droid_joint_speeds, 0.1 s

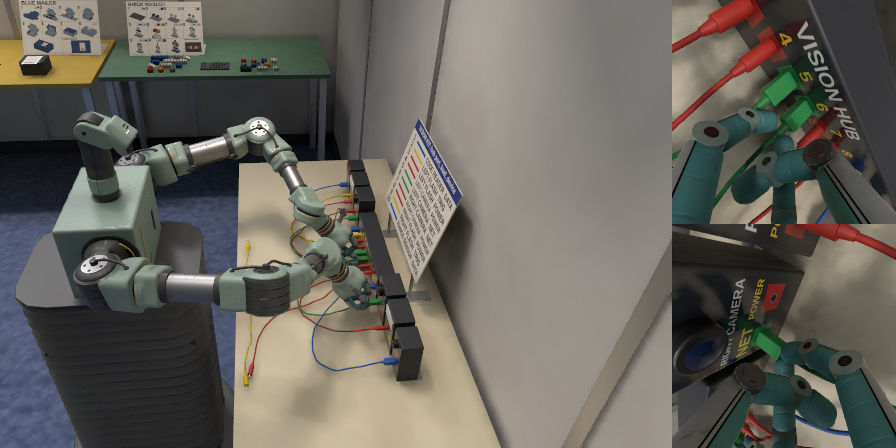R joints 100 21 -117 89 -133 60 76, 667 -84 50, 57 9 -82, -82 18 -55, 15, tips 0 28 101, 4 3 144, -12 7 146. L joints 102 21 -121 92 -141 64 72, 666 105 48, 62 0 -79, 79 -1 62, 23, tips 0 -29 101, 13 -7 146, -13 -8 147. Torso joints 298. Base. Camera 397 -1129 1127, 13 79 -60, 99 -13 4

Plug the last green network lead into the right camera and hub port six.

[0.00, 0.01, 0.00, 0.01, -0.01, 0.00, 0.01, 0.82, 0.000, 0.000, 0.000, -0.010, -0.010, -0.010, -0.010, 0.010, 0.000, 0.00, 0.00, 0.00, 0.01, -0.01, 0.01, 0.01, 0.83, 0.000, 0.000, 0.000, 0.000, 0.000, 0.000, 0.000, 0.000, 0.000, 0.000, 0.000, 0.000, 0.00]
